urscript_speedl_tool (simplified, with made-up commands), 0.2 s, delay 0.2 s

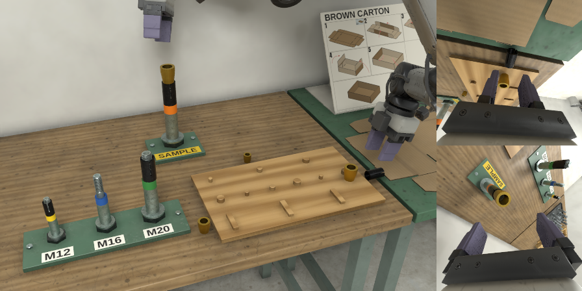R -148 371 1057, -9 91 -41, -11 -41 -90, 94. L 373 591 884, -25 96 -9, 35 0 -94, 39. Base. Camera 672, 0 55 84, 100 1 0

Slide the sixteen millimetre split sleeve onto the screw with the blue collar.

right: speedl(in_tool([0.000, 0.000, 0.000, 0.00, 0.00, 0.00]), a=5)
right: rq_move(0)
left: speedl(in_tool([0.004, -0.001, 0.004, 0.00, 0.00, 0.00]), a=5)
left: rq_move(149)
set_base([0.000, 0.000, 0.00])
